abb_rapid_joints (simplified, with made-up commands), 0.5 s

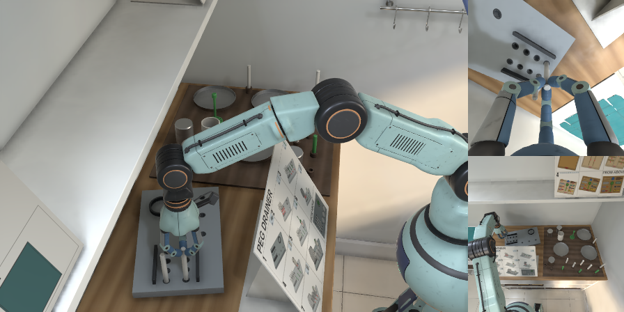R joints -18 49 59 -2 67 -85, 615 199 135, 0 -1 -100, -23 97 -1, 6, tips 0 -10 146, 11 6 146, -10 6 146. Torso joints 310. Base. Camera 324 1054 1148, 15 -76 -64, -98 -17 -2
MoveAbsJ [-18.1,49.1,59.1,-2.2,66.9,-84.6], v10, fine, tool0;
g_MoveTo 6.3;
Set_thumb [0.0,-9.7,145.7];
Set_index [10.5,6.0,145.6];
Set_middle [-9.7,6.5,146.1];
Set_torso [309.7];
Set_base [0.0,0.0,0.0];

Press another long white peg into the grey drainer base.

MoveAbsJ [-18.1,49.9,59.1,-2.3,65.9,-84.6], v20, fine, tool0;
g_MoveTo 0.0;
Set_thumb [0.0,0.9,139.9];
Set_index [-4.5,-0.5,137.4];
Set_middle [5.7,-1.6,137.0];
Set_base [0.0,-0.1,0.0];
